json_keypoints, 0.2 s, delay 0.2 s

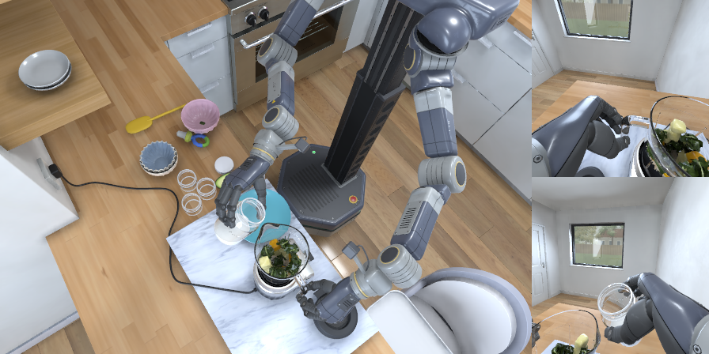R 679 285 423, 44 64 -64, 86 -9 50, 69, tips 16 6 125, 21 89 125, 4 90 125, -13 89 122, -28 86 109. L 649 490 317, 28 -54 -79, -88 -47 0, 10, tips 15 -30 124, 21 -57 126, 4 -54 125, -12 -49 122, -28 -51 109. Camera 821 534 1210, -27 -35 -90, -83 56 3
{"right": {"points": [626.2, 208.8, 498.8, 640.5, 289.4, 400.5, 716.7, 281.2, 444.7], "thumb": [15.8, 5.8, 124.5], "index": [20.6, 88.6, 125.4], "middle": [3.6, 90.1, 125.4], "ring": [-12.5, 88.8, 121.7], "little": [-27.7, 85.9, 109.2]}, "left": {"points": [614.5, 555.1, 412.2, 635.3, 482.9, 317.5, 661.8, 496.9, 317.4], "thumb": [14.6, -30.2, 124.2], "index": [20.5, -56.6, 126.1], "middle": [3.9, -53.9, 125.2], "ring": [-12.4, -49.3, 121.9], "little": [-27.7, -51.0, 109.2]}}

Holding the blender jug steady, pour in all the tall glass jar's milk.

{"right": {"points": [623.3, 217.7, 502.2, 647.7, 295.1, 406.4, 709.5, 289.9, 446.4], "thumb": [14.8, 38.8, 119.5], "index": [20.0, 71.3, 124.5], "middle": [4.6, 79.7, 124.4], "ring": [-12.6, 84.5, 121.5]}, "left": {"points": [614.3, 555.2, 412.0, 639.4, 485.3, 317.2, 657.1, 494.7, 317.1], "thumb": [15.7, -42.9, 120.5], "index": [19.9, -45.7, 122.1], "middle": [4.0, -52.8, 124.8], "ring": [-12.4, -49.2, 121.9], "little": [-27.4, -50.6, 109.2]}}
